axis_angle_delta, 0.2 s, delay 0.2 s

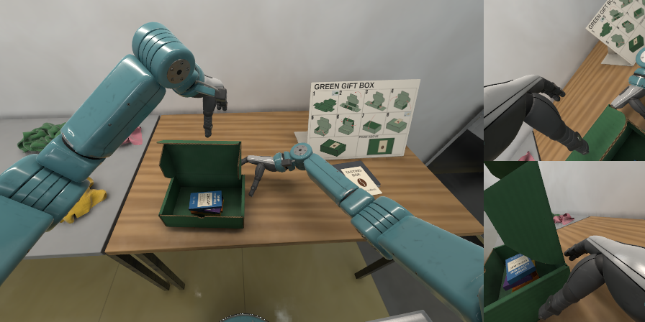R 539 -64 833, -41 70 -58, 85 53 5, 96, tips 15 -12 123, 22 105 124, 4 106 126. L 575 -6 1071, 8 -4 -100, -91 40 -9, 93, tips 15 7 124, 21 -101 125, 4 -101 125. Base. Head -8 47. Camera 148 -12 1360, 67 -10 -73, -15 -99 0

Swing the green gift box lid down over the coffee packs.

right position: -0.9 0.9 0.0; rotation: -0.56 -0.35 -0.75 0.1; thumb: 0.0 0.1 0.0; index: 0.0 0.0 0.0; middle: 0.0 0.0 -0.1
left position: -2.4 0.5 -2.1; rotation: -0.78 -0.58 -0.23 1.3; thumb: 0.0 0.0 0.0; index: 0.0 0.0 0.0; middle: 0.0 0.0 0.0
base: 0.0 0.0 0.0
